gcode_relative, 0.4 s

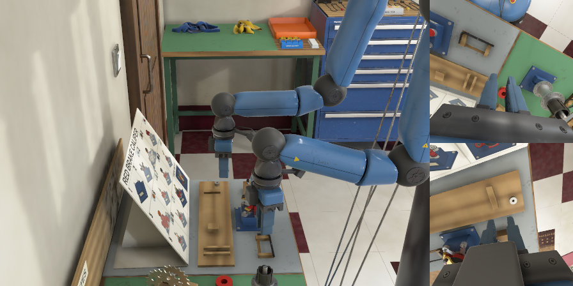R 493 -159 80, -1 1 -100, -10 -100 -1, 23. L 412 201 141, 0 0 -100, -24 97 0, 19. Base. Camera 556 1164 881, -2 -88 -47, -100 3 -1

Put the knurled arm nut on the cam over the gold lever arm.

T1 G91 G1 X17.2 Y-29.9 Z-20.9
